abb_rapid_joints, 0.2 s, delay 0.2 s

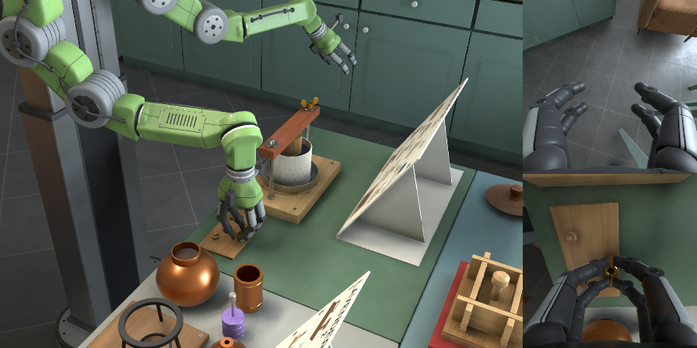R joints -16 -21 52 58 35 -108 50, 430 -100 829, 0 0 -100, 100 0 0, 0, tips 18 -5 146, 18 10 145, -18 8 146, -18 -6 146. L joints 60 -23 63 52 17 -62 106, 348 665 928, 32 56 -77, 87 -50 0, 69, tips 19 43 147, 18 -43 146, -18 -42 147, -18 43 146. Torso joints 818. Base. Camera 950 -974 1676, -39 73 -56, 88 48 1
T_ROB_R: MoveAbsJ [-15.5,-21.2,52.3,58.0,34.7,-108.2,50.2], vmax, fine, tool0;
T_ROB_R: g_MoveTo 0.0;
T_ROB_R: Set_thumb [18.5,-4.6,145.8];
T_ROB_R: Set_index [18.4,9.7,145.5];
T_ROB_R: Set_middle [-18.4,7.9,145.7];
T_ROB_R: Set_ring [-18.4,-6.4,145.6];
T_ROB_L: MoveAbsJ [60.4,-23.1,63.4,52.3,17.0,-61.6,106.1], vmax, fine, tool0;
T_ROB_L: g_MoveTo 69.3;
T_ROB_L: Set_thumb [18.7,42.7,146.6];
T_ROB_L: Set_index [18.4,-42.6,146.3];
T_ROB_L: Set_middle [-18.4,-42.4,146.8];
T_ROB_L: Set_ring [-18.4,42.5,146.5];
Set_torso [817.8];
Set_base [0.0,0.0,0.0];

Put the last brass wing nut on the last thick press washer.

T_ROB_R: MoveAbsJ [-15.8,-24.0,58.1,61.0,39.1,-116.7,44.9], vmax, fine, tool0;
T_ROB_R: g_MoveTo 0.3;
T_ROB_R: Set_thumb [18.5,9.2,138.4];
T_ROB_R: Set_index [18.4,-10.4,135.4];
T_ROB_R: Set_middle [-18.4,-12.3,134.8];
T_ROB_R: Set_ring [-18.4,13.0,134.8];
T_ROB_L: g_MoveTo 70.1;
T_ROB_L: Set_thumb [18.7,43.4,146.6];
T_ROB_L: Set_index [18.4,-42.5,146.3];
T_ROB_L: Set_middle [-18.4,-42.6,146.8];
Set_base [-0.1,0.1,0.0];
